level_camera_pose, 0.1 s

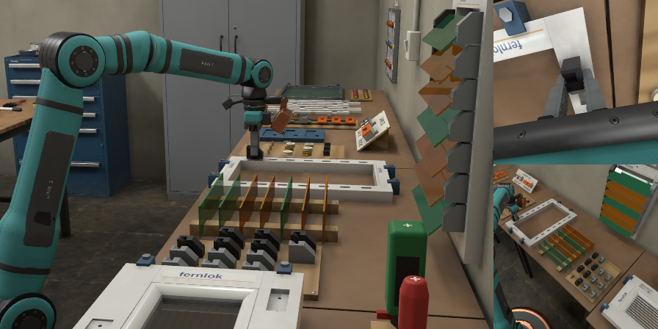R 21 426 1753, 0 100 0, 15 -1 99, 21. Base. Camera 483, 0 26 97, 100 1 0
R505606688500600500515499599021 B500500500

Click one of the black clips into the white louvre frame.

R505610688500600500515500599000
